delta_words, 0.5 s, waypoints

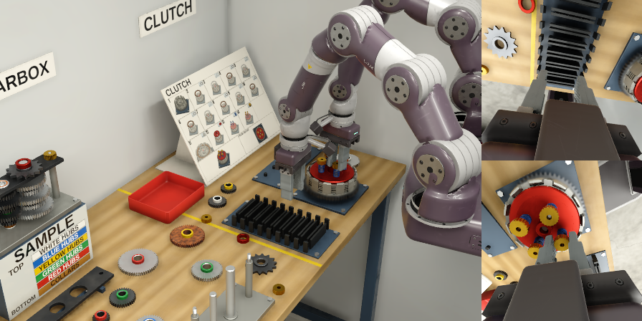R 260 904 1564, 0 100 0, 73 0 -68, 24. L 128 884 1401, 1 100 0, 54 0 84, 45. Base. Camera 1019, 0 50 87, 100 0 0

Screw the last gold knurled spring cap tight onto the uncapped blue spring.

R left 1 down 1 cw 57 close 24 L right 0 B500500500
